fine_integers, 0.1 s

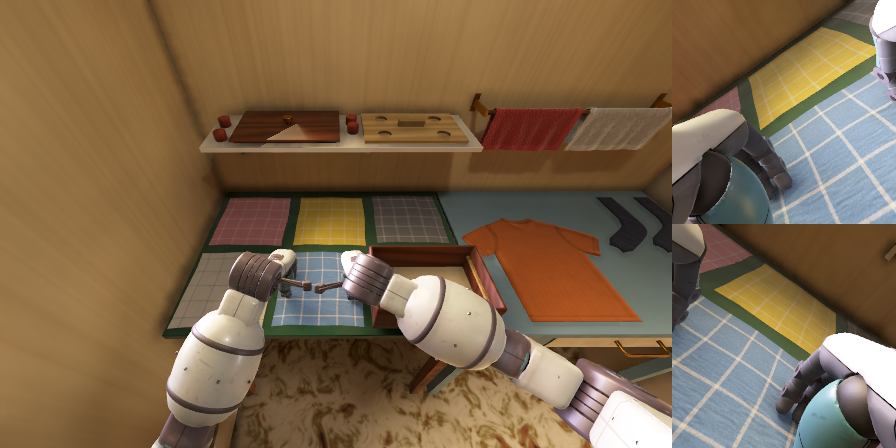R 584 -43 21, 1 0 -100, 100 1 1, 43, tips 21 26 153, 30 90 155, 6 90 155. L 590 137 21, 1 0 -100, -100 0 -1, 42, tips 21 -28 153, 30 -90 155, 6 -90 155. Base. Head 0 46. Camera 186 0 683, 70 0 -72, 0 -100 0
58445,-4323,2098,22059,22188,130,4298,2131,2620,15345,2962,8954,15495,601,8964,15478,58971,13706,2060,-22106,22180,-105,4176,2142,-2794,15307,2966,-9021,15465,574,-8999,15466,0,0,0,-16,7981

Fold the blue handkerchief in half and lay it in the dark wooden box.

58438,-4334,1867,22037,22177,127,4518,2107,2256,15442,2964,8785,15503,600,8781,15469,58934,13716,1743,-22083,22168,-115,2809,2241,-4101,15104,2966,-8389,15368,574,-8680,15367,-2,1,-2,-18,7981
